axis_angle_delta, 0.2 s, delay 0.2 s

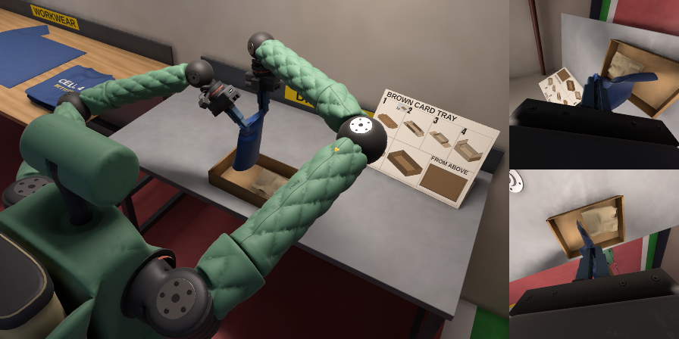R 797 33 303, -11 -15 -98, -2 -99 15, 7. L 685 40 299, 10 -73 -68, 1 68 -73, 3. Base. Camera -215 -585 1054, 64 41 -65, 55 -83 2

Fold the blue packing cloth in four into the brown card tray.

right position: 0.0 0.0 0.0; gripper: 0.6
left position: 0.0 0.0 0.0; rotation: -0.85 0.31 -0.42 0.1; gripper: 0.0
base: 0.0 0.0 0.0
